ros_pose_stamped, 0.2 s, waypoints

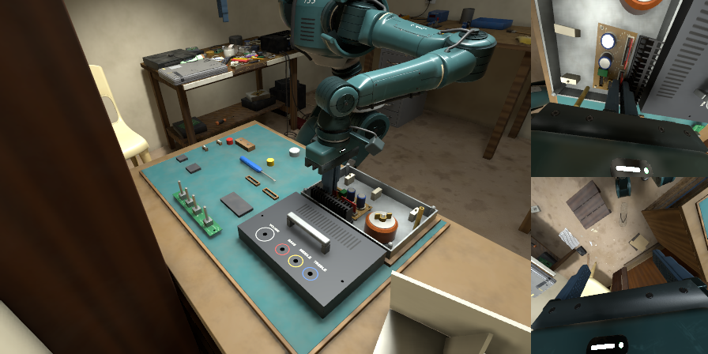R 356 -216 307, 0 0 -100, 0 100 0, 110. L 260 566 54, 0 1 -100, 91 41 0, 5. Base. Camera 501 1058 477, -16 -80 -58, -97 24 -6
right_pose: {position: {x: 0.3562, y: -0.2157, z: 0.3070}, orientation: {x: 0.000, y: 1.000, z: 0.001, w: 0.000}}
right_gripper: {position: 0.1100}
left_pose: {position: {x: 0.2601, y: 0.5664, z: 0.0543}, orientation: {x: -0.545, y: -0.839, z: -0.002, w: 0.002}}
left_gripper: {position: 0.0047}
base: {forward: 0.0000, left: 0.0000, turn_left: 0.000}

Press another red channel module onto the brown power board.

right_pose: {position: {x: 0.3569, y: -0.2148, z: 0.3071}, orientation: {x: 0.000, y: 1.000, z: 0.000, w: 0.000}}
left_pose: {position: {x: 0.2601, y: 0.5665, z: 0.0464}, orientation: {x: -0.541, y: -0.841, z: -0.002, w: -0.003}}
left_gripper: {position: 0.0004}
base: {forward: -0.0002, left: 0.0000, turn_left: 0.000}
